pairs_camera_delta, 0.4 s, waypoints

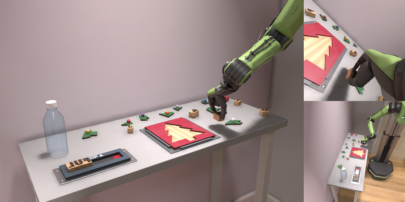R 252 47 1135, 18 87 45, -45 -33 83, 18, tips 15 23 124, 15 67 126, 7 44 67, -10 40 59. Base. Camera 491, -3 -94 -33

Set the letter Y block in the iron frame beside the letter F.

position x=-98 y=-19 z=+12 rotation rx=+3.0 ry=-2.1 rz=+2.0 grip=-15 thumb thumb_x=+1 thumb_y=+13 thumb_z=-3 index index_x=+2 index_y=-13 index_z=-3 middle middle_x=+0 middle_y=+1 middle_z=-4 ring ring_x=+0 ring_y=+1 ring_z=-2 | base forward=+0 left=+0 turn_left=+0.0
